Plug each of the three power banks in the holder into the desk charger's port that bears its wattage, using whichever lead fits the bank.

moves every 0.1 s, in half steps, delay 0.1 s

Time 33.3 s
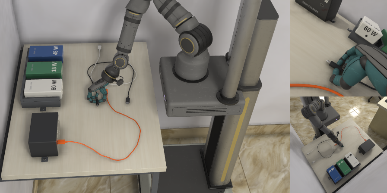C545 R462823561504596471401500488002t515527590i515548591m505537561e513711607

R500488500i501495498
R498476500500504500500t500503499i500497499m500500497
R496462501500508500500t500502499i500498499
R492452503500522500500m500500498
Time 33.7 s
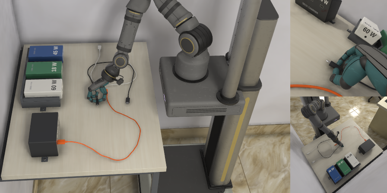C545 R462822561503596471401500488002t515528590i516547591m505537558e513709607

R489450506500538500500
R485452509502552500500
R483456509502562500500
R481460509502568500500
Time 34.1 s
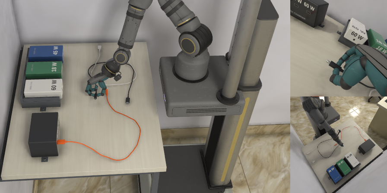C545 R460813562498596471400500508002t515527590i515547592m505537556e516700598

R479466510502570500500t500504499i500497499
R479474510502570500500i501496498m500501499
R477482510502570500500t501505498m500501498e497492440
R477492508502570500500t501505498i501495497
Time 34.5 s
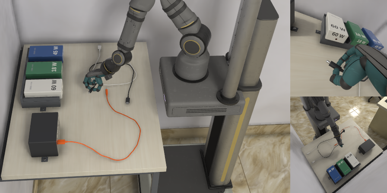C545 R456807564486596475413500548002t514528590i515547592m505537556e518693582

R477500510502570498500t501506498i501494497m500500498
R479508508500570498500
R481516509500570498500
R481522507502570498500t501503499i501497499
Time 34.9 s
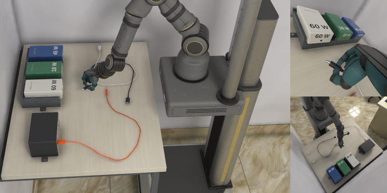C545 R452806565477596483441500581002t515528590i516547592m505538553e514695575

R481526507502566498500m500500501
R483526507502558498500m500500502
R487520506500544500500i500496498
R492512503500526500500
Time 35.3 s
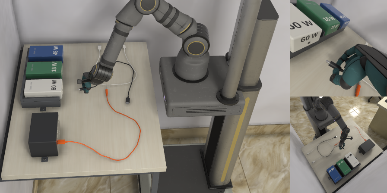C545 R449810567474596494478500598002t515528590i516547592m505537554e507703572

R496506501500512500500i500497498
Rm500500501
R500500502t500503499
hold
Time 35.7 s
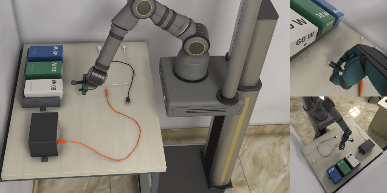C545 R448812568473596497490500600002t515528590i515547592m505537555e504706571

hold
hold
R488500500500502500500
R473500499500506498500
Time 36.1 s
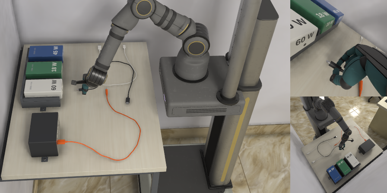C545 R448812568473596497490500600002t515528590i515548592m505537556e504706571

R455500496499510496500
R444500496501512496500
R446500495501510496500
R455498498500508498500i501496498
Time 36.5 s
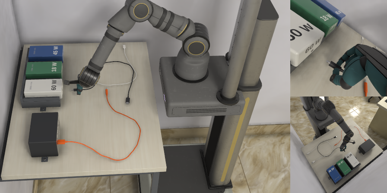C545 R441812567475597499495500600002t515528590i515548592m505537556e502710571

R469498497t501504498
R480498500t501503499
R490500500
hold
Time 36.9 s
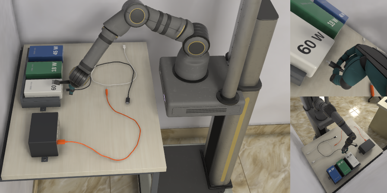C545 R435812567476597500499500600002t515528590i516547592m505537556e499715570

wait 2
R498498500
R496498501502500500500
R494498499
R492500499
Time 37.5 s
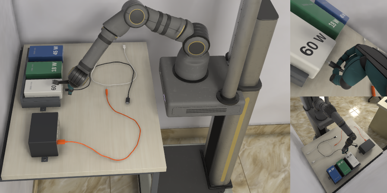C545 R434812567476597500499500600002t515528590i516547592m505537556e499715570

R490500500
R490500500
R490498500
R490500500
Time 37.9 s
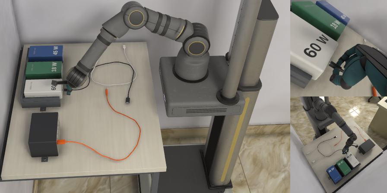C545 R432812567476597500499499600002t514528590i516547592m505537556e498717570

Rt501504498
Rt502505498i501495498m500500499
R496498501i501494497m500500498
Rt502506498
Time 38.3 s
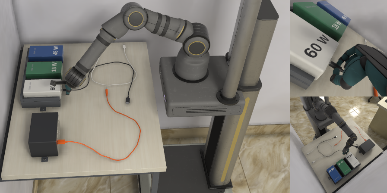C545 R431812566476597500499499600002t514528590i516547592m505537555e498718569

Rm500500498
hold
Rt502508496i501492495
R496500501500498500500t502514493i502487492m500500501
Rt503516491i503485490
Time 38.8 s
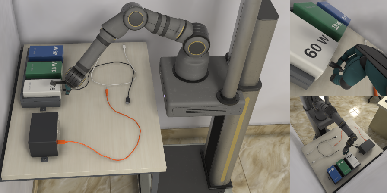C545 R431812566476597500499499600001t515528590i516547592m505537553e498718569

R492500499500496500500t503517491m500501500
R490498500500496500500i503485490
R487498498t503515492i503486491m500500499
R487498498t503516491i503485490
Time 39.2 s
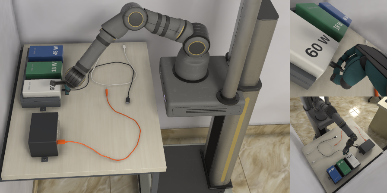C545 R430812566476597500497499600001t514529590i516547591m505538553e498718569

R486500499t504516491
R484500499
R484500499
R486498499
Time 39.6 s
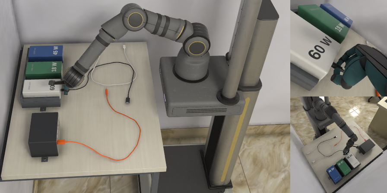C545 R429812566476597500496499600000t513529590i516547592m505538553e497719569

hold
hold
R498502500500500500500
hold
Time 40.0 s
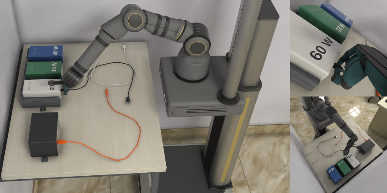C545 R429812566476597500496499600000t513530590i516547592m505538553e497719569

hold
hold
hold
R498500500
hold
hold
hold
R498500500
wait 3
Rt503512494i502488493
Rt501504498i501496498
Rt500499500i499500500
R498500500t500499500i500501500
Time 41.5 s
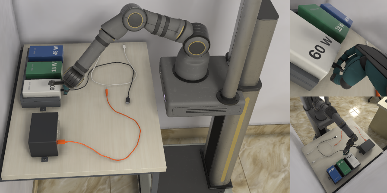C545 R429812566476597500496499600002t514528590i516548592m505538553e497719569

Rt500498500i499501500
Rt500498500i500502500
Rt500494500i499507499m500500501
Rt500491501i499511499m500499505
Rt500494500i499509499m500498506
